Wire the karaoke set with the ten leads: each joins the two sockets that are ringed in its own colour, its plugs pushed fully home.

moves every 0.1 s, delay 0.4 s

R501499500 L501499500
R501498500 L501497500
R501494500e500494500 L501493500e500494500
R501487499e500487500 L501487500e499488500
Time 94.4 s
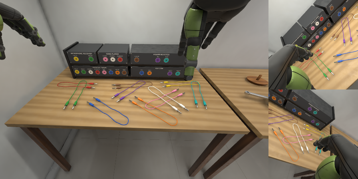C538 R528525309500600501524499597096t515488623i521606624m504606625r487607622l472604602e592496256 L418528336500600500476500403096t515512623i521394624m504394625r487393622l472396602e381518256 E514537

R501482499e500481500 L502482500e499483500
R502478500e499479500 L502477499e500479500
R502473500e498478500 L501473499e502476500
R501475500e498479500 L501475500e501478500
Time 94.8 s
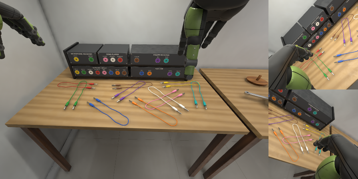C538 R528525309500600501524499597096t515488623i521606624m504606625r487607622l472604602e592497256 L418527336500600499476500403096t515512623i521394624m504394625r487393622l472396602e382518256 E514537

R501479500e499480500 L501478500e500480500
R501480500e500480500 L501479500e500481500
R501479499e500480500 L501478500e500480500
R501480499e500480501 L501480499e499481500
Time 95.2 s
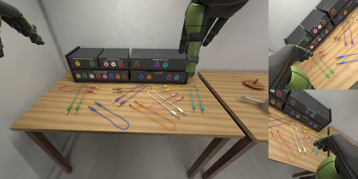C538 R528523309499600501524499597096t515488623i521606624m504606625r487607622l472604602e592497255 L418526336500600499476500403096t515512623i521394624m504394625r487393622l472396602e382518256 E514537

R501480499e500479501 L501480499e499481500
R501480500e500479500 L501479499e499480500
R502478500e499479500 L501477499e500479500
R502478499e500479500 L502478499e500480500
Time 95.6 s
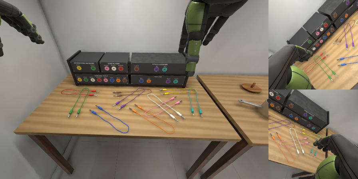C538 R528523309500600501524499597096t515488623i521606624m504606625r487607622l472604602e592496255 L418526336500600499476500403096t515512623i521394624m504394625r487393622l472396602e382518256 E514537

R501479499e500479500 L502478500e500480501
R501480499e499479500 L501479500e499480500
R501479499e499479501 L501479499e499480500
R501479499e500479501 L501479499e499481500
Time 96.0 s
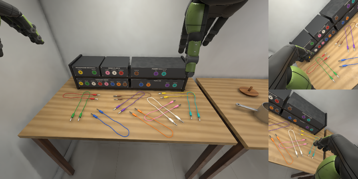C538 R528523309500600501524500597096t515488623i521606624m504606625r487607622l472604602e592497255 L418526336500600499476500403096t515512623i521394624m504394625r487393622l472396602e382518255 E514537

R501483499e501480501 L501482499e498483500
R501489499e501484501 L501488499e497488500
R501494499 L501494499
hold
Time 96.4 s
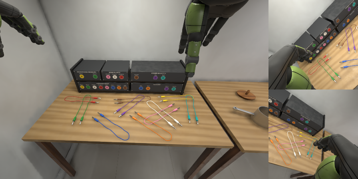C538 R528523309500600501524500597096t515488623i521606624m504606625r487607622l472604602e592497255 L418526336500600499476500403096t515512623i521394624m504394625r487393622l472396602e382518255 E514537

hold
hold
hold
E499501
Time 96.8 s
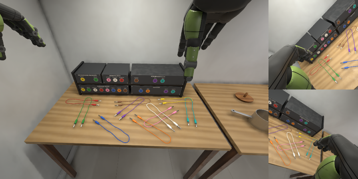C538 R528526309500600501524500597096t515488623i521606624m504606625r487607622l472604602e592496255 L418528336500600499476500403096t515512623i521394624m504394625r487393622l472396602e381518255 E514537

E490514
E473540
E455567
E447578
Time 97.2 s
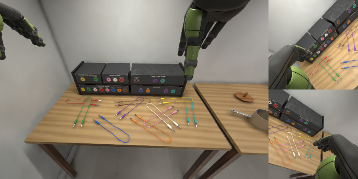C538 R528525309500600501524500597096t515488623i521606624m504606625r487607622l472604602e592496256 L418528336500600499476500403096t515512623i521394624m504394625r487393622l472396602e381518256 E514537

E455566
hold
hold
hold
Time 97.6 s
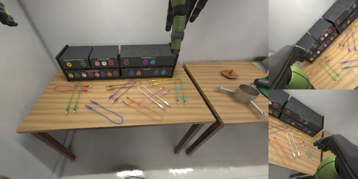C548 R518521313500600501512500599096t515488623i521606624m504606625r487607622l472604602e588492268 L405524327500600499488500401096t515512623i521394624m504394625r487393622l472396602e379514242 E507548

hold
hold
hold
hold
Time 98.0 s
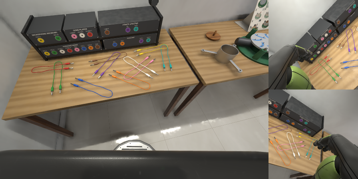C558 R507518317499600500500500600096t515488623i521606624m504606625r487607622l472604602e583489281 L394521316501600500501500400096t515512623i521394624m504394625r487393622l472396602e378511230 E500558

B502501501
B508503504
B518507508
L500500503 B528512512
B537516516
B544518520
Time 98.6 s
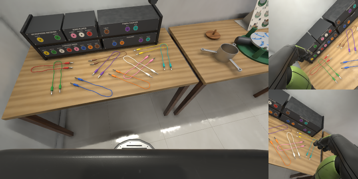C558 R507518317499600501499499600096t515488623i521606624m504606625r487607622l472604602e583489282 L394521316500600500501500400096t515512623i521394624m504394625r487393622l472396602e378511230 E500558

B550521522
B553523524
B555524525
B556524526
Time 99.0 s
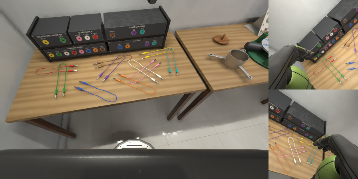C558 R507518318499600501499499600096t515488623i521606624m504606625r487607622l472604602e583489280 L394521317500600500501500400096t515512623i521394624m504394625r487393622l472396602e379511229 E500558

B555523525
B552522523
B547520521
B541517518
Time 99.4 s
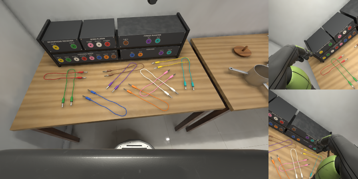C559 R507518317499600500499500600096t515488623i521606624m504606625r487607622l472604602e584488278 L394521316501600500501500400096t515512623i521394624m504394625r487393622l472396602e379511227 E500558

B533513515
B524510511
B515506507
hold
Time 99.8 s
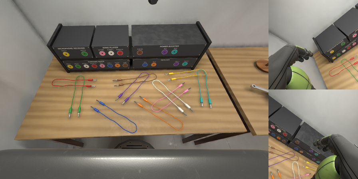C559 R507518317500600500499500600096t515488623i521606624m504606625r487607622l472604602e584488277 L394521316501600499501499400096t515512623i521394624m504394625r487393622l472396602e379511227 E500558

hold
B500500500
Lm500502500
Li498500500m500519499r500511501l500502501
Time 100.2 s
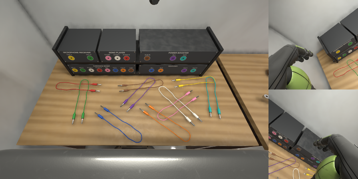C559 R508518316500600500499500600096t515488623i521606624m504606625r487607622l472604602e584488279 L395521315501600499501499400096t515512623i521394624m504394625r487393622l472396602e379511227 E500558

Li496500500m500544485r500542494l502524507
Li495500500m501556462r502564467l506554496
Li496500500m502543456r503553448l507562468
Lm502520467r502525452l504540454
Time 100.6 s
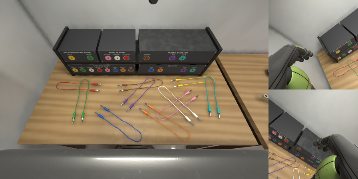C558 R507518317499600501499499600096t515488623i521606624m504606625r487607622l472604602e583489282 L394520316500600500501500400096t515512623i521394624m504395625r487393622l472396602e378511230 E500558

Lm501505486l502514464
Lm501502493
Lm500500495r500500498l501500497
Rm500498500 Lr500500499l501500498
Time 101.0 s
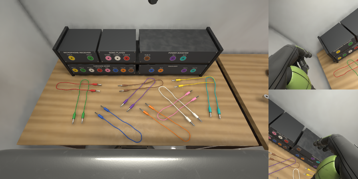C559 R507518317499600500499500600096t515488623i521606624m504606625r487607622l472604602e583489281 L394521316501600499501499400073t515512623i516395624m505454586r490460582l478458588e378511229 E500558

Ri498500500m500481499r500489501l500498501 Ll501500498
Ri496500500m500456485r500458494l502476507
Ri495500500m502444462r502436467l506446496 Ll500500498
Ri496500500m502457456r503447447l507438468
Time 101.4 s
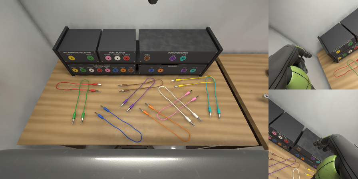C559 R507518317499600500499500600096t515488623i521606624m504606625r487607622l472604602e583489281 L394521316500600500501500400072t515512623i515395624m506457575r490460567l479462563e378511229 E500558

Rm502480467r502475452l504460454
Rl502486464 Ll500499499
Rm500498493
Rm500500495r500500498l501500497
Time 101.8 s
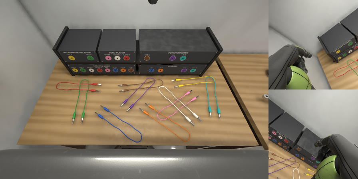C559 R507518317499600500499500600077t515488623i517605624m505554601r488552605l476565606e583489281 L394521316501600500501500400072t515512623i515395624m506457574r490460566l479462561e378511229 E500558

Rr500500499l501500498 L501499499
Rl501500498 L501500500500500501500
L499502503501500502500
Rl500500498 L497505506502501503500
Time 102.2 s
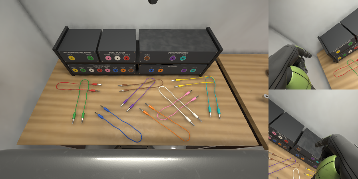C559 R507518317499600500499500600071t515488623i515605624m506543577r490540567l478538564e583489281 L394521316501600500501500400072t515512623i515395624m506457574r490460566l478461560e378511229 E500558

L496508509502501505500
L495509511502502506500e496507507
Rl500501499 L494511513503502507500e494510508
L493513516504502509500e494510508
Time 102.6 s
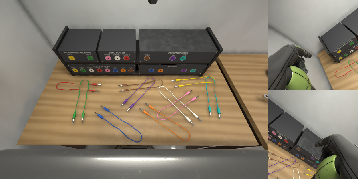C559 R507518317499600500499500600072t515488623i515605624m506543574r490540566l479538562e583489282 L393522318499600501501501400072t515512623i515395624m506457574r490460566l478461560e378511230 E500558

L493514518505503510500e494511508
L493516519505504511500e494513509
L492516520506505513500e494514509
L493517521506506514500e493516509
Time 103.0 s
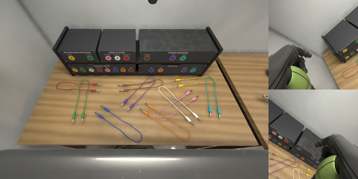C559 R507518317499600500499500600072t515488623i515605624m506543574r490540566l478539560e583489281 L390527323489599504498504400072t515512623i515395624m506457574r490460566l478461560e376514232 E500558

L494518522507507515500e493518510
L495518523508508516500e493520509
L498517522509509517500e493522508
L501516521510511518500e493524507
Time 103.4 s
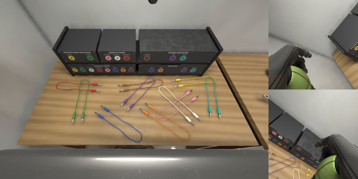C559 R507518317499600500499500600072t515488623i515605624m506543574r490540566l478539560e583489281 L385534333472595513490511401072t515512623i515395624m506457574r490460566l478461560e374518236 E500558

L503515521511512519500e493527506
L506512519512512519500e494528505
L508506518513513521500e495526503
L509498516515513523500e496525501
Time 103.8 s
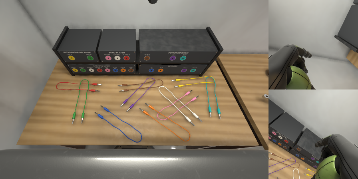C559 R507518317499600500499500600072t515488623i515605624m506543574r490540566l478539560e583489281 L382542344452583529473518405072t515512623i515395624m506457574r490460566l478461560e371526240 E500558

L508489514517513525500e497525500
L507480512518513528500
L507471509520512531500
L509465505521511534500
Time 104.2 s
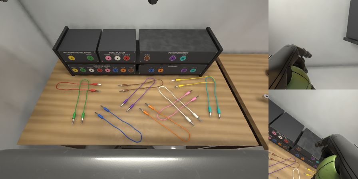C559 R507518317499600500499500600072t515488623i515605624m506543574r490540566l478539560e583489281 L384546352439562549453522415072t515512623i515395624m506457574r490460566l478461560e369537242 E500558

L512463501521510536500
L515466497521508538500
L519471493520507540500
L524477490518506541500e501517498
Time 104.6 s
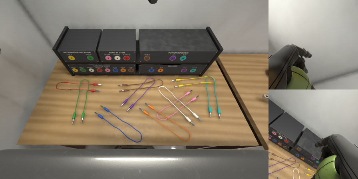C559 R507518317499600500499500600072t515488623i515605624m506543574r490540566l478539560e583488281 L386536359434518573429517432072t515512623i515395624m506457574r490460566l478461560e368546242 E500558

L527484488518505542500e501514497
L529492486517504543500
L529501486515503543500
L529508486514502543500
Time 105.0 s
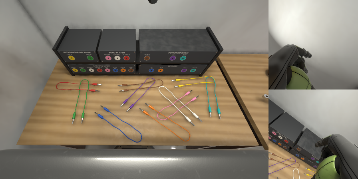C559 R507518317499600500499500600072t515488623i515605624m506543574r490540566l478539560e583488281 L395519358455454577418486444072t515512623i515395624m506457574r490460566l478461560e368554241 E500558

L528517488512501543500
L526524490511501543500e503516497
L522529491509501542500e504519498
L516534493508499542500e504517497
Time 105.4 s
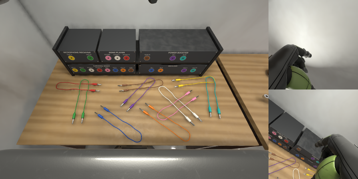C559 R507518317499600500499500600072t515488623i515605624m506543574r490540566l478539560e583488281 L407515353495424565432455442072t515512623i515395624m506457574r490460566l478461560e368560240 E500558

L512539496507499541500e504515498
L507541497505499539500e504513497
L501543498503498538500e504512496
L496543499502497537500e504511497
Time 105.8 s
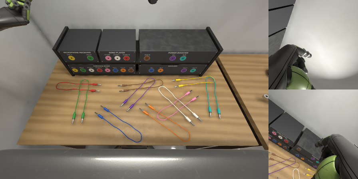C559 R507518317499600500499500600072t515488623i515605624m506543574r490540566l478539560e583488281 L421528348551431551475431432072t515512623i515395624m506457574r490460566l478461560e370567238 E500558

L491542500500497534500e503511497
L487540500499497532500e503509497
L484538499498497531500e504510498
L482534498497497529500e504509498
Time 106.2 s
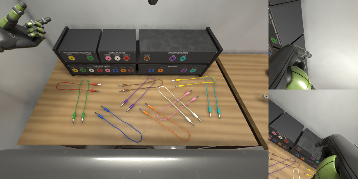C559 R507518317499600500499500600072t515488623i515605624m506543574r490540566l478539560e583489281 L424547347579463549513432428072t515512623i515395624m506457574r490460566l478461560e372574237 E500558

L480532498496496527500e503508498
L478529498496496524500e503507498
L478525497496496521500e503507498
L479521495495496519500e503507498
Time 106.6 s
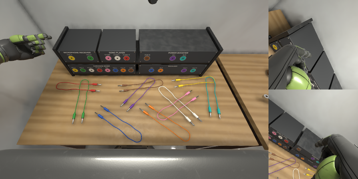C559 R507518317499600500499500600072t515488623i515605624m506543574r490540566l478539560e583489281 L417569348584511553550449430072t515512623i515395624m506457574r490460566l478461560e373578236 E500558

L481518495495497518500e503506498
L483515495496497515500e503505499
L485513496496497513500e502504498
L487510496497498511500e502504499
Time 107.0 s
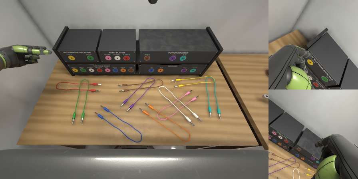C559 R507518317499600500499500600072t515488623i515605624m506543574r490540566l478539560e583488281 L407583347572542556569466437072t515512623i515395624m506457574r490460566l478461560e375582234 E500558

L489506496498498508500e501502498
L492505496498498506500e501502499
L496502497498499504500e500501499
hold
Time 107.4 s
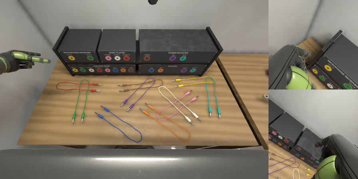C559 R507518317499600500499500600072t515488623i515605624m506543574r490540566l478539560e583489281 L399590345560558555577476441072t515512623i515395624m506457574r490460566l478461560e376585234 E500558

hold
hold
hold
hold
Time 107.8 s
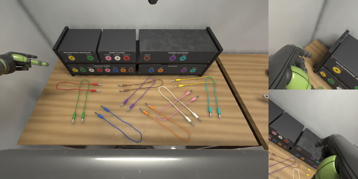C559 R507518317499600500499500600072t515488623i515605624m506543574r490540566l478539560e583489281 L395593344552566554580482443072t515512623i515395624m506457574r490460566l478461560e376585233 E500558

L501497499
L502497498
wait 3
R509504500500503502500t500509501i500486501
R518511502500507504500t500512501i500483499
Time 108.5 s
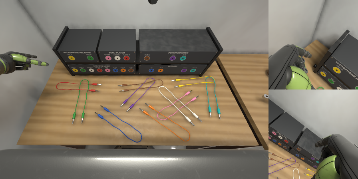C559 R507518317499600500499500600072t515488623i515605624m506543574r490540566l478539560e583489281 L395593344552566554581482443072t515512623i515395624m506457574r490460566l478461560e376585234 E500558

R531521505499512507500t500514501i500485496
R541529508499516509500t500510497i500486484
R548534510500518511500t500511491i501488484
R550535510501520511500t501513483i501490488e544527488
